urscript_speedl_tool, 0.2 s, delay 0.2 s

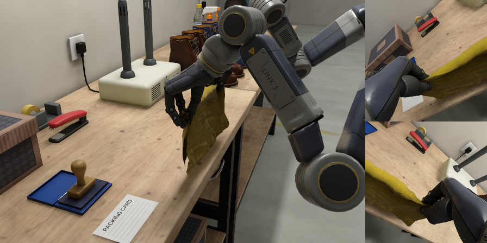R 91 316 876, 1 100 -1, -93 1 38, 0, tips 16 40 123, 22 51 126, 5 47 125, -13 47 122, -28 49 109. L 8 318 674, 1 100 -1, 93 -1 -37, 0, tips 15 -44 125, 22 -54 127, 3 -51 127, -11 -44 120, -27 -49 110. Camera 466, 0 43 90, 100 0 0

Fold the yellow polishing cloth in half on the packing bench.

speedl(in_tool([0.000, 0.173, 0.120, 0.52, -0.01, -0.01]), a=5) # right
rq_move(255) # right
set_thumb([0.000, 0.000, 0.000]) # right
set_index([0.000, 0.000, 0.000]) # right
set_middle([0.000, 0.000, 0.000]) # right
set_ring([0.000, 0.000, 0.000]) # right
set_little([0.000, 0.000, 0.000]) # right
speedl(in_tool([-0.001, -0.175, 0.120, -0.53, 0.00, -0.01]), a=5) # left
rq_move(255) # left
set_thumb([0.000, 0.000, 0.000]) # left
set_index([0.000, 0.000, 0.000]) # left
set_middle([0.000, 0.000, 0.000]) # left
set_ring([0.000, 0.000, 0.000]) # left
set_little([0.000, 0.000, 0.000]) # left
